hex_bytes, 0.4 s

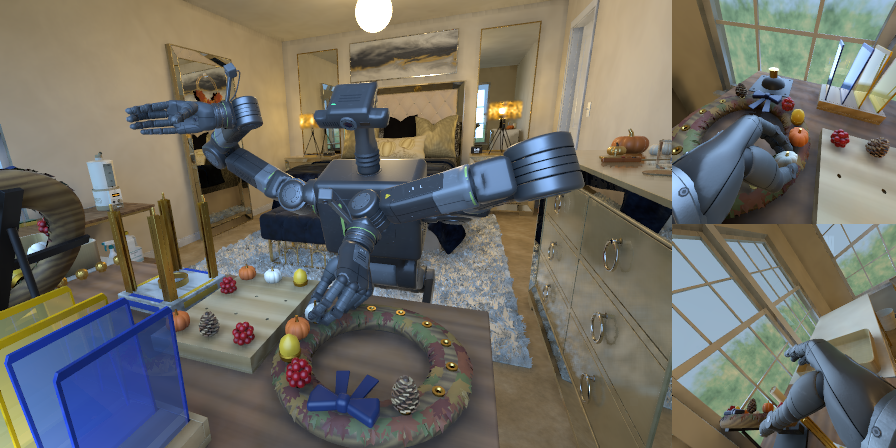R -387 -40 751, -33 18 -93, -94 -15 30, 96, tips 15 -12 123, 21 106 124, 4 106 125, -13 107 122, -28 104 102. L -47 303 520, -63 76 -17, -25 1 97, 17, tips 19 -30 124, 24 -61 125, 6 -63 124, -10 -43 56, -22 -41 51. Base. Camera 357, -1 27 96, 100 4 0

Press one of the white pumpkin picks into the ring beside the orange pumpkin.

8028017F48008008000008008008008008008008008008008008008008008008008018067FF80C81680BFBE800800800800800800800800800800800800800800800800800800
